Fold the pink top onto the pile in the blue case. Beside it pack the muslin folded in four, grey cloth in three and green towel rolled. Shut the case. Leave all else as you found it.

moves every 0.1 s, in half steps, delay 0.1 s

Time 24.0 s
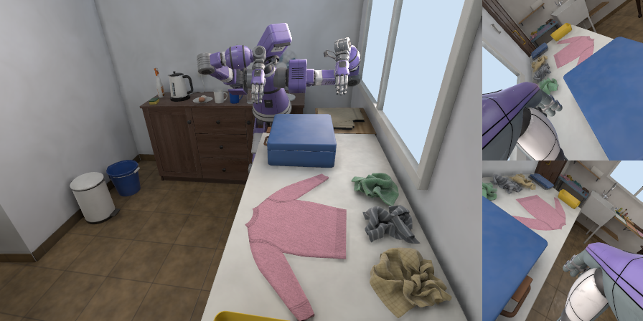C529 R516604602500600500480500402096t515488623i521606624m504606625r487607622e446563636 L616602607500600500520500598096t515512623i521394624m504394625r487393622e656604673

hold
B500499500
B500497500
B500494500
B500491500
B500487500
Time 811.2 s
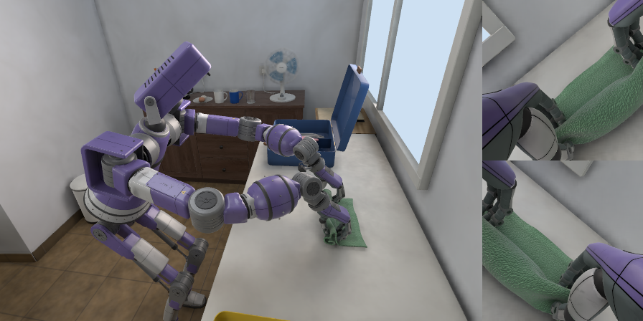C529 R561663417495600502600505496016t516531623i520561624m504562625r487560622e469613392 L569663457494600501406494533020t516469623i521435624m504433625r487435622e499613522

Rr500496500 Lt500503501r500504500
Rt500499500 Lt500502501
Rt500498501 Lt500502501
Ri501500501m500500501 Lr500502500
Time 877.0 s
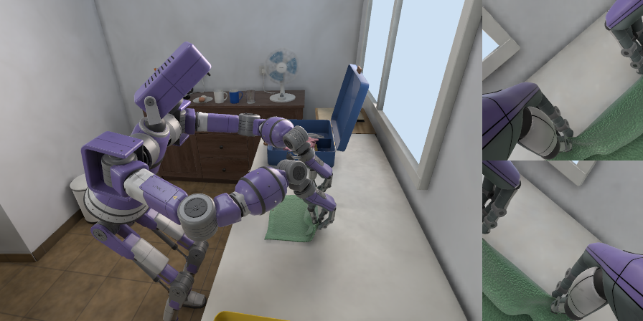C529 R553656419493600501600507494000t516535625i522551626m501551625r488547621e465613386 L562655459493600501407493537000t514462625i522448626m503449625r488453622e499612529

R541534490501500503500 L542534492501500503500
R534528492 L536528492
R525522493500500500500 L527522494500500500500
R514512496 L515512498
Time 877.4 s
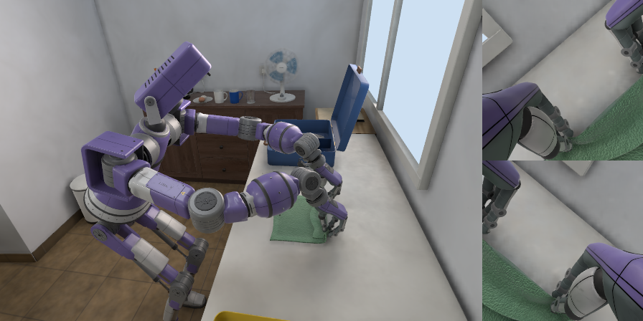C529 R560662418491600502599509494000t516535625i522551626m501551625r488547621e469614393 L569662458491600502407491537000t514462625i522448626m503449625r488453622e499613521

hold
hold
hold
R502500501t504539480i497476488 Lt506463481i497523489
R501500503t502528488i498486494m503496497r499506501 L499500502t504474488i498514494m501503497r499494501
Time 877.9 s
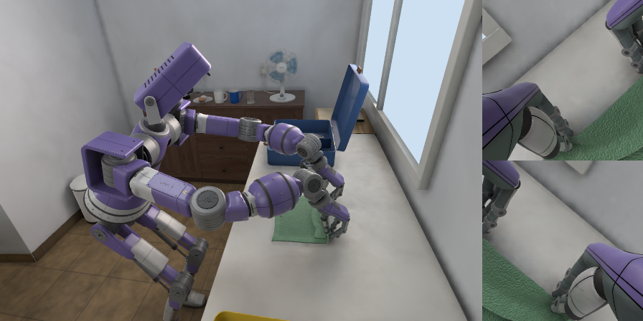C529 R561662418492600502599509494000t516535625i522551626m501551625r488547621e469614394 L570662457492600502407492537000t514462625i522448626m503449625r488453622e499613521

R501498503t500507496i500505500m502509500r499514501 L499498502500498500500t502496497i499496499m501491500r499487501
Rt499490499i500516500m501517501r500517500 Lt501513500i499485500m501482501r499479500
R500496500t499486500i499517500m501514500r500518500 L500496500t501516500i499483500m501483500r500482500
R500494500t499485500i499515498m501513500r501511499 L498494499t500516501i499485499r501490499
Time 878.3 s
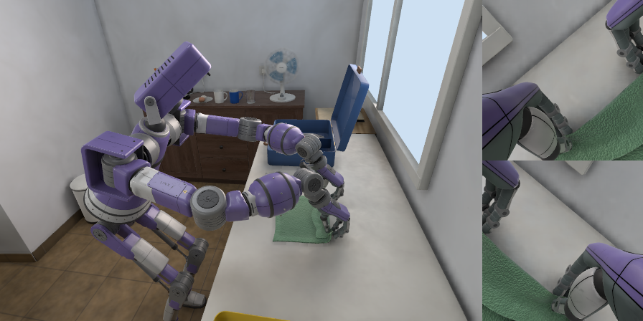C529 R561662418491600501599509494015t516533624i521561626m503563625r487562622e469614394 L570662458492600502407492536015t515467624i521438626m504436625r487436622e499613521

R500490500t500494500i500506499m501505500 L499492497t500506500i500494499m500497500
R500490500t500499500i500501499 L501490498t500501500i500499499
R499488502501500498500i500499500m500499500 L500488500501500498500i500501500
R499486502499500497500 L498486499
